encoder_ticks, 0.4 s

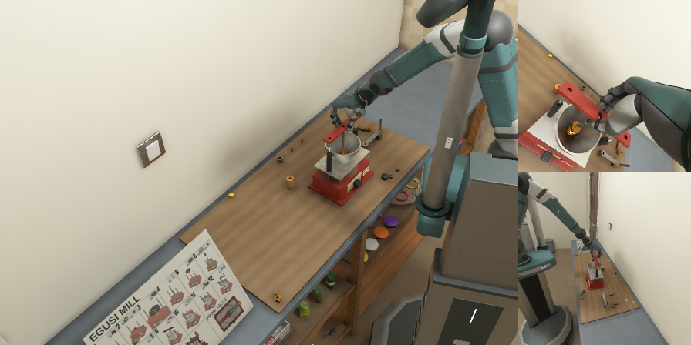R joints -65 17 123 3 1, 260 467 282, 0 1 -100, 43 90 1, 21, tips 16 28 124, 24 63 125, 7 63 125. Torso joints 739. Base. Camera -1022 279 1378, 66 26 -71, 28 -96 -8
1307,2241,3445,2079,2055,21,16,28,124,24,63,125,7,63,125,739,0,0,2048

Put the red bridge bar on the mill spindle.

1307,2254,3449,2062,2055,6,17,48,118,23,53,122,6,53,121,739,0,0,2048
